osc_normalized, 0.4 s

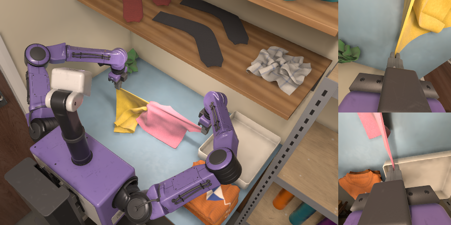R 552 -197 140, -1 7 -100, 100 -4 -1, 3. L 514 309 135, 2 14 -99, -99 -14 -4, 3. Base. Camera -197 -507 1189, 53 37 -76, 61 -79 4

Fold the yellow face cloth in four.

[0.005, -0.033, 0.004, 0.000, 0.000, 0.000, 0.96, -0.001, 0.033, 0.001, 0.000, 0.000, 0.000, 1.00, 0.000, 0.000, 0.000]
